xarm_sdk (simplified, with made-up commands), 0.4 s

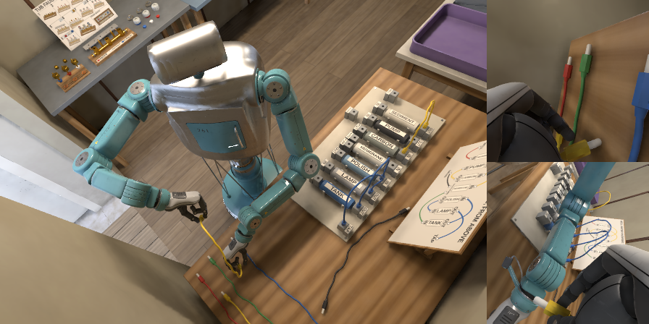R 465 0 310, 40 24 -88, -52 85 0, 4, tips 16 33 124, 17 58 125, 6 45 63. L 570 74 33, 51 18 -84, -50 86 -11, 18, tips 16 -24 125, 15 -70 125, 6 -43 74. Base. Camera 703 328 1147, -45 -21 -87, -8 98 -20
right.set_servo_cartesian([464.6, -0.2, 310.3, -179.7, 28.0, -148.4])
right.set_gripper_position(32)
right.move_thumb(16.5, 33.2, 123.9)
right.move_index(16.9, 58.3, 125.1)
right.move_middle(6.3, 45.3, 62.5)
left.set_servo_cartesian([570.3, 74.1, 32.8, -172.4, 31.7, -145.9])
left.set_gripper_position(156)
left.move_thumb(15.6, -24.0, 124.6)
left.move_index(15.1, -69.8, 125.2)
left.move_middle(6.2, -43.4, 74.1)
base.move(0.0, 0.0, 0.0)

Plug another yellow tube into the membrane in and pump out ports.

right.set_servo_cartesian([464.7, -0.2, 310.2, -179.8, 28.0, -148.4])
right.set_gripper_position(0)
right.move_thumb(17.4, 48.1, 118.9)
right.move_index(18.2, 44.1, 119.5)
right.move_middle(6.3, 45.3, 62.4)
left.set_servo_cartesian([570.3, 74.0, 32.7, -172.4, 31.7, -145.9])
left.set_gripper_position(160)
left.move_thumb(15.8, -23.9, 124.7)
left.move_index(15.2, -70.1, 125.2)
left.move_middle(6.1, -43.6, 73.7)
base.move(-0.1, 0.1, 0.0)
